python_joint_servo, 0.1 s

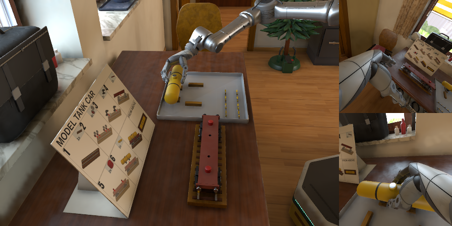R joints 61 66 -70 81 73 -24 75, 825 -367 76, 25 63 -73, 92 -39 -2, 47, tips 13 17 134, 25 78 135, 7 83 136, -12 83 131. L joints -52 101 54 135 72 -29 109, 533 350 291, 31 -76 -57, -88 -46 12, 104, tips 9 10 133, 25 -112 135, 6 -113 135, -11 -113 131. Torso joints 578. Base. Camera 1066 740 707, -15 -80 -58, -97 22 -5
right.servo_j([1.061, 1.149, -1.218, 1.410, 1.274, -0.416, 1.314])
right.gripper.move(0.047)
right.move_thumb(0.013, 0.017, 0.134)
right.move_index(0.025, 0.078, 0.135)
right.move_middle(0.007, 0.083, 0.136)
right.move_ring(-0.012, 0.083, 0.131)
left.servo_j([-0.910, 1.767, 0.948, 2.359, 1.250, -0.511, 1.909])
left.gripper.move(0.104)
left.move_thumb(0.009, 0.010, 0.133)
left.move_index(0.025, -0.112, 0.135)
left.move_middle(0.006, -0.113, 0.135)
left.move_ring(-0.011, -0.113, 0.131)
torso.move(0.578)
base.move(0.000, 0.000, 0.000)

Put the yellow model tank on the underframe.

right.servo_j([1.088, 1.170, -1.205, 1.439, 1.279, -0.455, 1.327])
right.gripper.move(0.032)
right.move_thumb(0.016, 0.047, 0.127)
right.move_index(0.023, 0.061, 0.132)
right.move_middle(0.006, 0.073, 0.133)
right.move_ring(-0.012, 0.079, 0.130)
left.servo_j([-0.910, 1.765, 0.949, 2.361, 1.250, -0.512, 1.908])
